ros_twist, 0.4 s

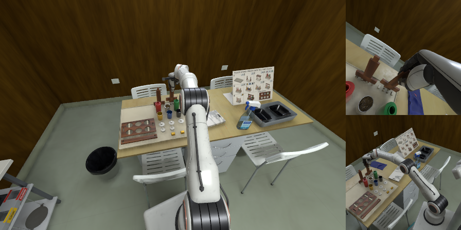R 906 -265 174, 17 -3 -99, 97 -20 17, 2, tips 22 55 177, 34 79 178, 10 78 178, -14 57 87, -30 57 78. Base. Head -24 43. Camera 19 122 794, 66 -29 -69, -40 -91 0

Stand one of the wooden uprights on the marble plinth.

twist: {linear: {x: -0.095, y: -0.153, z: 0.077}, angular: {x: 0.17, y: 0.04, z: -0.55}}
gripper: {position: 0.000}
thumb: {thumb_x: 0.000, thumb_y: 0.000, thumb_z: 0.000}
index: {index_x: 0.000, index_y: -0.003, index_z: 0.000}
middle: {middle_x: 0.000, middle_y: 0.000, middle_z: 0.000}
ring: {ring_x: -0.002, ring_y: 0.004, ring_z: -0.012}
little: {little_x: -0.003, little_y: 0.004, little_z: -0.010}
cmd_vel: {linear: {x: 0.000, y: 0.000}, angular: {z: 0.000}}
head: {pan: 0.00, tilt: 0.00}
